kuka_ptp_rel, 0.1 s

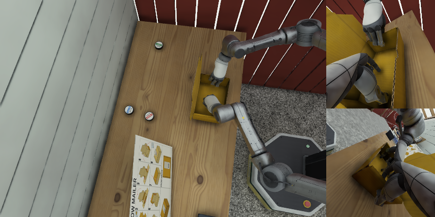R joints 31 52 -35 86 90 -57 -77, 656 -327 45, 32 1 -95, 3 100 2, 6, tips 17 35 122, 24 60 121, 6 54 73, -11 46 62. L joints 47 -2 -52 64 34 -54 3, 645 -178 18, 1 0 -100, -55 84 0, 46, tips 12 -8 133, 16 -93 135, 7 -47 80, -11 -44 71. Torso joints 781. Base. Camera 718 327 1388, 13 -31 -94, -98 -18 -7

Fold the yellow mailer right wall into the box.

R: PTP_REL {A1 0.02, A2 -0.26, A3 -0.06, A4 -0.50, A5 0.02, A6 0.05, A7 -0.39}
R: GRIP(0.0)
R: SET_ring({ring_x 0.0, ring_y 0.3, ring_z -1.1})
L: PTP_REL {A1 0.03, A2 -0.02, A3 0.00, A4 -0.08, A5 0.04, A6 0.02, A7 -0.03}
L: GRIP(30.9)
